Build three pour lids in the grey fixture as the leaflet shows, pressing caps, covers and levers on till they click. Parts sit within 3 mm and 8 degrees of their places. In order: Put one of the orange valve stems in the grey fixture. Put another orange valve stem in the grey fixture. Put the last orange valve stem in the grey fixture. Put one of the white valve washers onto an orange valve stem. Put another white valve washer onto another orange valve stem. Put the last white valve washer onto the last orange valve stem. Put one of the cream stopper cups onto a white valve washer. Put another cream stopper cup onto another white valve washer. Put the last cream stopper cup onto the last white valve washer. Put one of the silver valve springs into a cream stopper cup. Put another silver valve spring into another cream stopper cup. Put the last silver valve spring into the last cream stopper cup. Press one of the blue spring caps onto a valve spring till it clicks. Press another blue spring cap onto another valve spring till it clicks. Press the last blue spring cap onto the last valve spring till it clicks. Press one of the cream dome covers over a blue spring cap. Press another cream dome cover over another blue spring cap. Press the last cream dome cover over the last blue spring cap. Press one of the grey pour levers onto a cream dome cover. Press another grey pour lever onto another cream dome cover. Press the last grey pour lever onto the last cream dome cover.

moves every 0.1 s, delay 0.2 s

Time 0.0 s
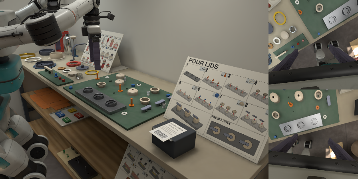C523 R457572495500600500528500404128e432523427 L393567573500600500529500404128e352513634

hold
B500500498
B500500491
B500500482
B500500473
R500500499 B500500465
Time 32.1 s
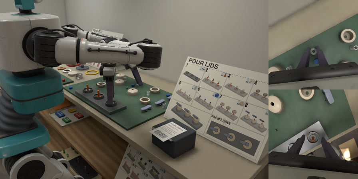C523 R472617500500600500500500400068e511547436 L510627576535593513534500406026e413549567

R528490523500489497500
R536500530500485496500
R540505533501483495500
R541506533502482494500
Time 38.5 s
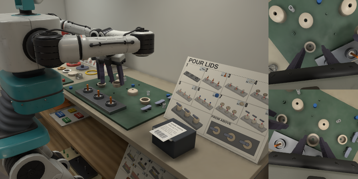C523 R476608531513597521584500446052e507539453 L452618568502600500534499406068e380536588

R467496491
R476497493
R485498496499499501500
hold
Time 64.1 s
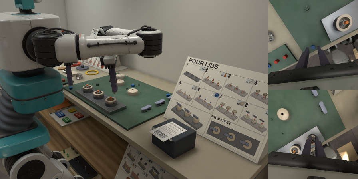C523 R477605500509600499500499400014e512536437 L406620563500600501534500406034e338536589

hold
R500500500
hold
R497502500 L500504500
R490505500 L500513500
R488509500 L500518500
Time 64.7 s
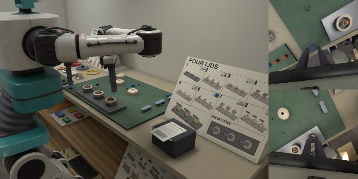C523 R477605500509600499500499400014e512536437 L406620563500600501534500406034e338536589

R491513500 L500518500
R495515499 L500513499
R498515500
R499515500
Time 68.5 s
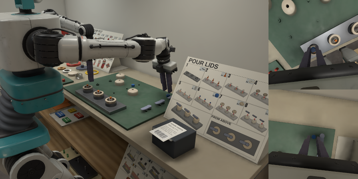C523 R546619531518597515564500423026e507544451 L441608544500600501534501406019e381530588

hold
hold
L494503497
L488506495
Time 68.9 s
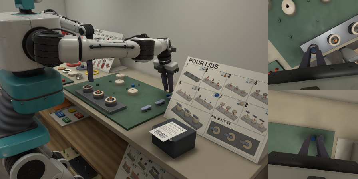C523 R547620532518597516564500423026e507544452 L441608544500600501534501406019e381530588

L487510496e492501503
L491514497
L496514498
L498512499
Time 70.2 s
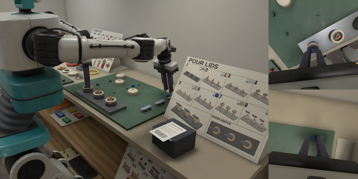C523 R547619531519597516564500423026e507544452 L436616542501600501534501406019e379533589

L499506500
L499501500
L499500500
hold
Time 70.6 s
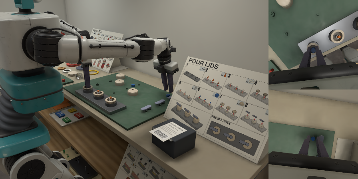C523 R547620531519597516564500423026e507544452 L436616542501600501534501406019e379533589

hold
hold
L499500500499500500515
hold
hold
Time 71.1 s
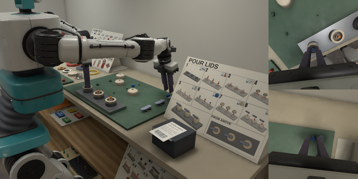C523 R547620532519597516564500423026e507544452 L436616542501600501534500406019e379533589

hold
L500499500
L501492500
L503485501
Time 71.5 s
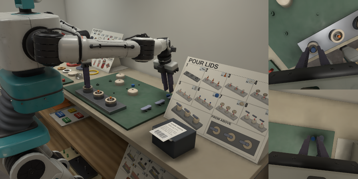C523 R547620532519597516564500423026e507544452 L436616542501600500534500406034e378533589

L513486506501500499500
L525491511
L535498516501500497500e515497495
L541504519502500496500
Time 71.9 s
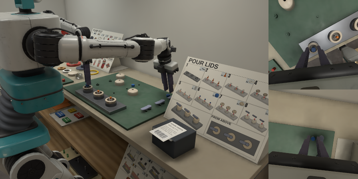C523 R547620532519597516564500423026e507544452 L438611543501600500534500406034e379531589

L544507520502500495500
L544508520502500495500
L544508520502500494500
L544508519502500494500e519504491
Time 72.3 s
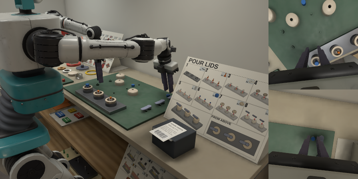C523 R547620532519597516564500423026e507544452 L455612550506600502534500406034e387532586

L544508520502500494500
L545507521503500494500
L544508520503500494500
L542508519502500495500
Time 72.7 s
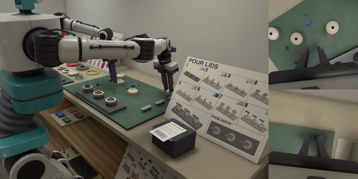C523 R547620532519597516564500423026e507545452 L474615559513599504534500406034e396535581

L538507517502500495500
L533506515502499496500
L525504511501499497500
L517503508501500498500
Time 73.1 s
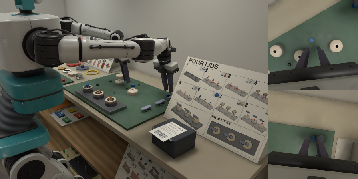C523 R547620532519597516564500423026e507544452 L492618567519598507534500406034e406540574

L509502504
hold
hold
hold
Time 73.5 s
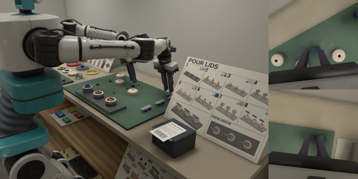C523 R547620532519597516564500423026e507544452 L500620570522597508534500406034e411542569

L500508501500500499500e498500501
L500515501
L499517501
L499514500
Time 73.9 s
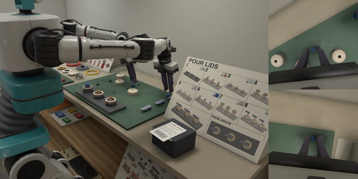C523 R547620532519597516564500423026e507544452 L500621570523597508534500406034e411542570

L499509500
hold
hold
L500500500500500500475
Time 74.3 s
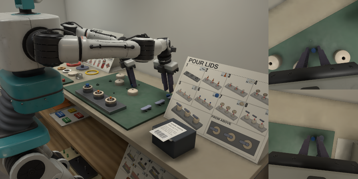C523 R547620532519597516564500423026e507544452 L500627570523597508534500406034e411545569

hold
hold
hold
hold
hold
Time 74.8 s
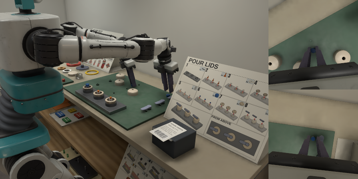C523 R547620532519597516564500423026e507544452 L500627570523597508534500406019e411545569

L500499499
L499493497
L498487493
L495485483
L491487472
L488488463
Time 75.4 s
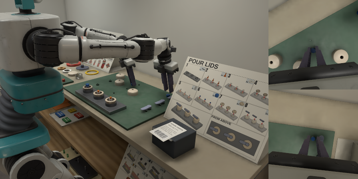C523 R547620532519597516564500423026e507544452 L500624569523597508534500406018e411544570

L486490457e498486502
L485490454
L485490453
L486490454
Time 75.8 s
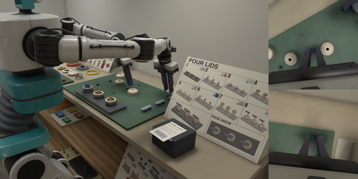C523 R547620532519597516564500423026e507544452 L495619554523597509535500406018e409539572

L486490454
L485490454e510491490
L485490454e511489488
L485491455
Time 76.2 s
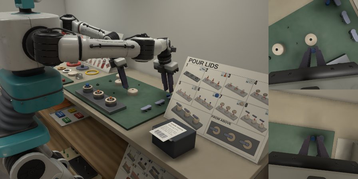C523 R547620532519597516564500423026e507544452 L488614534523597509535500406018e411535570

L486491456
L488491461
L489493466
L492495475
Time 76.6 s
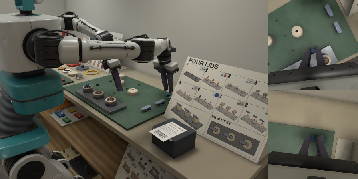C523 R547620532519597516564500423026e507545452 L481610514523597509535500406018e417531564

L495497483
L497498491
hold
hold
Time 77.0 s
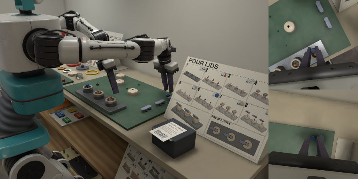C523 R547620532519597516564500423026e507545452 L477608503523597508535500406018e421530558

hold
L494503498
L488507496
L489511497
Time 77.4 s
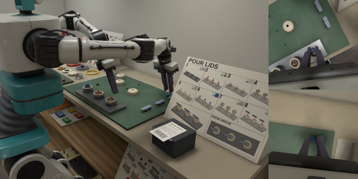C523 R547620532519597516564500423026e507545452 L477608502523597508535500406018e421530558

L492514498
L496514499
L499512499e500503501
L499508500
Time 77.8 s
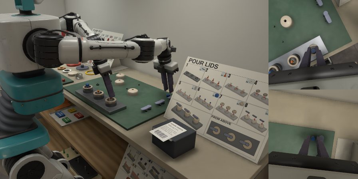C523 R547620532519597516564500423026e507545452 L473613501523597508535500406018e420532559

L500503500
hold
L500502500
R500501500 L500503500
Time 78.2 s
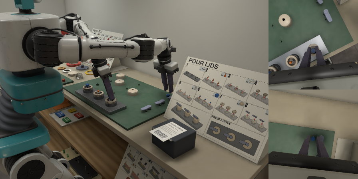C523 R547620532519597516564500423026e507544452 L472615500523597508534500406018e421533559

R500507500 L500507500
R501515500 L500512500
R501518501 L500512500
R501516501
R502510500 L499506500499500501500
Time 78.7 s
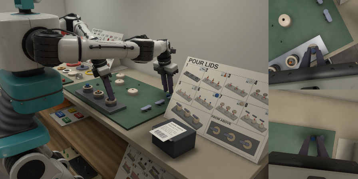C523 R547623531519597516564500423026e506546452 L473615500524597509534500406018e421534558

R502503500500499500500 L499502500
L499501500
R500499500
hold
